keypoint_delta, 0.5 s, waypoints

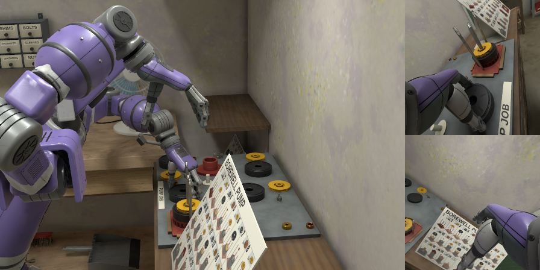R -67 314 989, 0 100 0, 99 0 10, 96, tips 15 -12 123, 21 106 124, 4 106 125, -13 107 122. L -78 671 1414, 0 100 0, -74 0 67, 89, tips 15 3 125, 24 -102 125, 6 -101 126, -10 -40 64. Base. Camera 707, -1 33 94, 100 3 0

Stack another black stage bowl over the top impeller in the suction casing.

R500500500 L502408494510500490488500511t501485502i499510502m500508500r500499495 B500500500
